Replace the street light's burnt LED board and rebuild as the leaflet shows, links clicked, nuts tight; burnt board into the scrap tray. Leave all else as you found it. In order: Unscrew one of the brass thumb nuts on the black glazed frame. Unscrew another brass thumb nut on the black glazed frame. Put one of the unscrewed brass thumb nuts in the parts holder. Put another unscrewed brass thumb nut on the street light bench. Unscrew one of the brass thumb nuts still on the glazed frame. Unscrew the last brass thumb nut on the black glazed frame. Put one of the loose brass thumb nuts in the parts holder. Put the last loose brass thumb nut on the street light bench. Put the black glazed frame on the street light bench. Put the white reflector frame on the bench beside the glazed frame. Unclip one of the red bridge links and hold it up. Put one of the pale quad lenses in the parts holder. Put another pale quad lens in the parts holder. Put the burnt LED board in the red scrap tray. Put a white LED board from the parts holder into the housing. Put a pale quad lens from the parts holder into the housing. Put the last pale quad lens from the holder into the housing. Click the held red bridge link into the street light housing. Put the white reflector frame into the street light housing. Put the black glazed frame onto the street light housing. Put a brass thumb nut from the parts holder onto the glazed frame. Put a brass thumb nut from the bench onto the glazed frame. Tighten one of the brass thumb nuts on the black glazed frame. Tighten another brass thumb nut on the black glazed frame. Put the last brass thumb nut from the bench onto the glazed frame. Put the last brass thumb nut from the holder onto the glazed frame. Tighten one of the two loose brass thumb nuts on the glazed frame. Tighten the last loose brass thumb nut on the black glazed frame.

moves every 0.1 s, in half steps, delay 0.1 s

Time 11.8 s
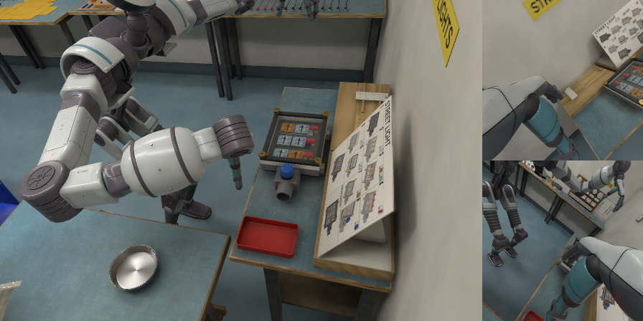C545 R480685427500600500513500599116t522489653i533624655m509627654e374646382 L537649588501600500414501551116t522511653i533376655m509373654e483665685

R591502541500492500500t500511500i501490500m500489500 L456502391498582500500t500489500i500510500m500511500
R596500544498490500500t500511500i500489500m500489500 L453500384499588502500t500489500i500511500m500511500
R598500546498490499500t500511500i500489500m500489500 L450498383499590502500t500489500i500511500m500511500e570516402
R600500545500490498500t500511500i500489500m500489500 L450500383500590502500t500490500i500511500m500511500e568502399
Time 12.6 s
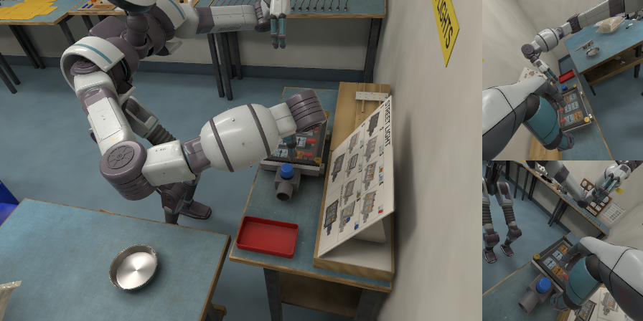C545 R520685445499600501498499600062t522515653i534596655m509600655e419647396 L517649543501600501519499598063t522485653i534404655m509400655e510672646

R577538536500488498500t500509500i500495500m500495500 L472572429499602502500t500491500i500505500m500505500e527484436
R561554528500490498500t500503500m500495500 L483598457499600502500t500497500m500505500e518486456
R539558517497492497500t500503500 L493614481499596502500t500497500e511480479
R518554508497494497500t500504499i500498499m500497499 L498620492498590500500t500497499i500502499e511468485
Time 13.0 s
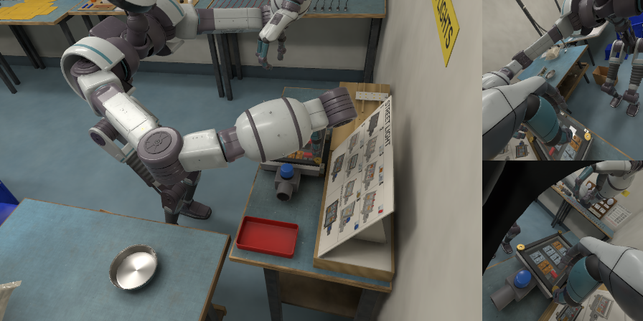C545 R535691451499600501491499600045t522525653i534590655m509591655e436649408 L511660528501600501574499567045t522476653i534410655m509409654e516669630

R504542501500496498500t501519496i499491498m500491497 L500620498500586500500t501481496i499509498m500509497e512460483
R500530498t500502500i500501500m501500500 L498616499500582500500t500498500i500499500m501500500e515454476
R500516498t500507499i500497500m500497500 L500600498500570500500t500492499i500503500m500504499e514456472
Rt499491502i501505501m500505502 L502578500500554500500t499508502i500495502m500495502e511462477
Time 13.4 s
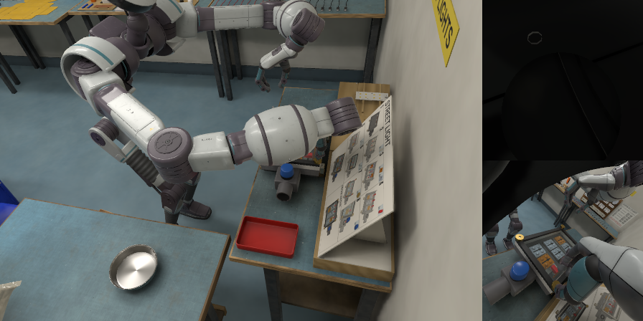C545 R539702453499600500487500599027t522536651i533583653m509584653e439653410 L510689527500600500600500500027t522464651i533417653m509416653e519661626

L500552500500534498500i500497501m500497501e508472482
R499500502 L498534500500516498500e504486491
L500516500e501496496
Le500496500
